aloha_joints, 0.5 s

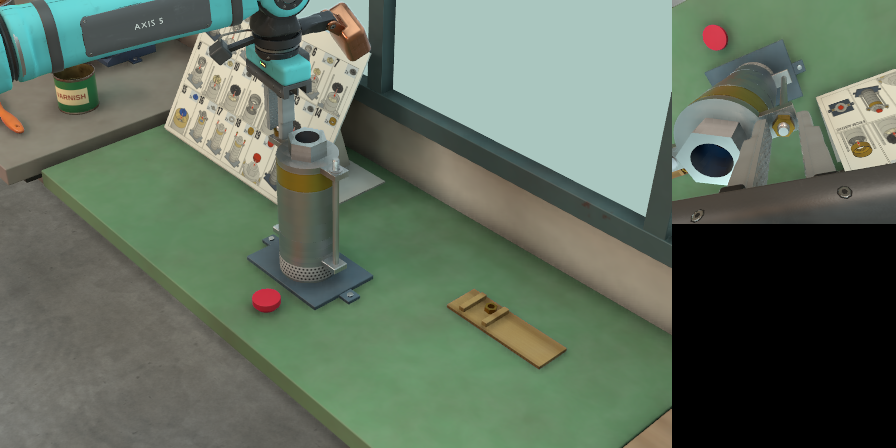R joints 8 18 70 0 92 -4, 825 -111 1032, 0 0 -100, 8 100 0, 25. Camera 85 -1229 1779, 50 66 -57, 80 -60 0
[0.144, 0.306, 1.225, -0.001, 1.609, -0.065, 0.23]

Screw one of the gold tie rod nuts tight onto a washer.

[0.144, 0.305, 1.227, 0.000, 1.605, -1.294, 0.23]
